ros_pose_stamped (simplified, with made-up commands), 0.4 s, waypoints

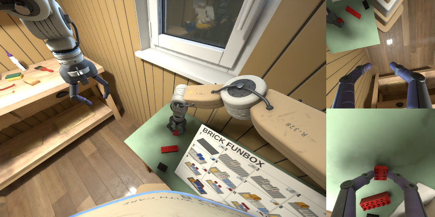R 438 -79 33, 0 0 -100, -28 -96 0, 25, tips 0 -21 146, 0 21 146. L 400 252 342, 0 0 -100, -65 76 -1, 42, tips 0 29 146, 0 -29 146. Base. Head 0 48. Camera 98 1 626, 67 0 -75, 0 -100 0
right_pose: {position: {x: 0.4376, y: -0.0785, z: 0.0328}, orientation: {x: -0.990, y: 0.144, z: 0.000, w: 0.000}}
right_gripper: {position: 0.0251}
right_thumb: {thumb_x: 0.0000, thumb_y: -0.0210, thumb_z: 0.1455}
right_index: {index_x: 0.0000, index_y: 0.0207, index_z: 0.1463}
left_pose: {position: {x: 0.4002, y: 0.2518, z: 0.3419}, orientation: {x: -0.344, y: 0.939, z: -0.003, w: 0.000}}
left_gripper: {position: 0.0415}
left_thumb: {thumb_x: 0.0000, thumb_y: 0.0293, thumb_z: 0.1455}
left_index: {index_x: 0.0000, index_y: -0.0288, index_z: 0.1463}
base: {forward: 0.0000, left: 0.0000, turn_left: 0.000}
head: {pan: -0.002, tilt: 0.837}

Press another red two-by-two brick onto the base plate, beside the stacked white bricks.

right_pose: {position: {x: 0.4374, y: -0.0998, z: 0.0754}, orientation: {x: -0.991, y: 0.135, z: -0.001, w: 0.001}}
right_gripper: {position: 0.0101}
right_thumb: {thumb_x: 0.0000, thumb_y: 0.0029, thumb_z: 0.1342}
right_index: {index_x: 0.0000, index_y: -0.0152, index_z: 0.1286}
left_pose: {position: {x: 0.4001, y: 0.2520, z: 0.3419}, orientation: {x: -0.344, y: 0.939, z: -0.003, w: 0.000}}
left_gripper: {position: 0.0421}
left_index: {index_x: 0.0000, index_y: -0.0297, index_z: 0.1463}
base: {forward: 0.0000, left: 0.0001, turn_left: 0.000}
head: {pan: -0.002, tilt: 0.839}
